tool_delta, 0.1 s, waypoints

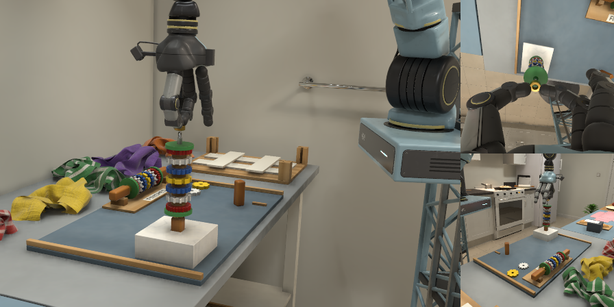R -92 180 1066, 0 100 0, 23 0 97, 14, tips 0 -23 158, 30 100 173, 0 14 160, -30 100 174. Camera 1243, 1 22 98, 100 -4 0

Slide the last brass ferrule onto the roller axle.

R501500512500500501486t500503499i500500500m500496497r500501499
